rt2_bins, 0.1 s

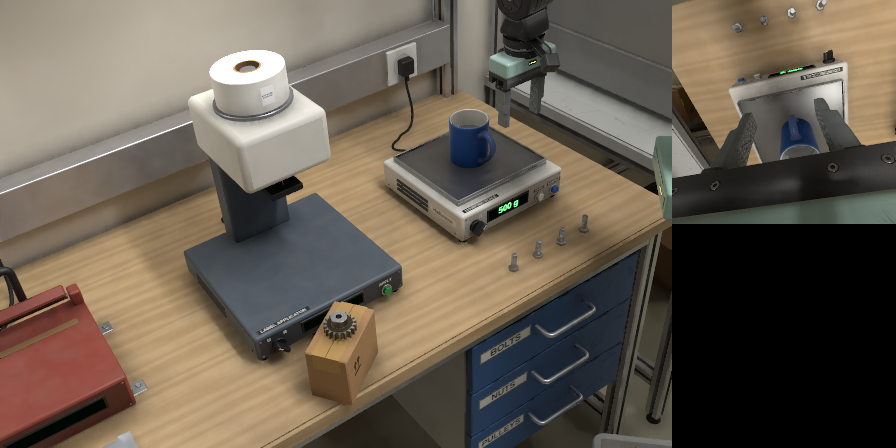R 532 -280 244, 0 0 -100, 70 71 0, 65. Camera 526 963 950, 23 -76 -60, -97 -21 -10

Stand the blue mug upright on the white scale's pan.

1 128 128 128 128 128 128 105
